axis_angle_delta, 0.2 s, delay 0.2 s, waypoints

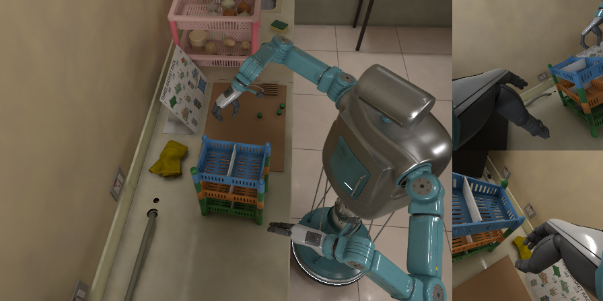R 485 -325 369, 1 0 -100, 100 -4 1, 37, tips 15 21 124, 21 73 126, 4 73 126. L 483 201 395, 18 -51 -84, -79 44 -43, 96, tips 16 13 123, 21 -104 125, 4 -107 125. Base. Camera 749 546 1418, -16 -56 -81, -93 35 -6

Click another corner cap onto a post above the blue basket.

right position: -6.9 -7.0 -4.0; rotation: -0.37 0.93 -0.06 0.4; gripper: 3.8; thumb: 0.0 0.0 0.0; index: 0.0 0.0 0.0; middle: -0.1 0.1 -0.1
left position: -0.1 0.0 0.1; rotation: 0.20 0.27 -0.94 0.2; thumb: 0.0 0.0 0.0; index: 0.1 -0.1 -0.1; middle: 0.0 0.0 0.0
base: 0.0 0.0 0.0
